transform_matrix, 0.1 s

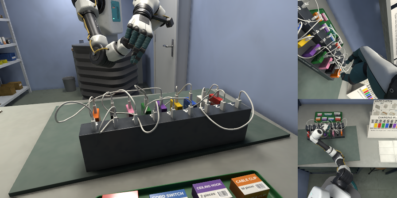R 441 -496 253, -28 -35 -89, 62 -77 10, 17, tips 15 24 124, 15 70 125, 7 44 74, -10 40 66, -21 39 59. Base. Camera 699 -973 347, -38 84 -39, 92 40 -2
matrix: 0.728 0.624 -0.283 0.441 0.528 -0.774 -0.349 -0.496 -0.437 0.105 -0.893 0.253; gripper: 0.017; thumb: 0.015 0.024 0.124; index: 0.015 0.070 0.125; middle: 0.007 0.044 0.074; ring: -0.010 0.040 0.066; little: -0.021 0.039 0.059
base: 0.000 0.000 0.000

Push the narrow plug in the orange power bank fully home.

matrix: 0.728 0.624 -0.283 0.441 0.528 -0.774 -0.349 -0.496 -0.437 0.104 -0.893 0.253; gripper: 0.018; thumb: 0.014 0.024 0.124; little: -0.021 0.040 0.059
base: -0.018 -0.014 0.000
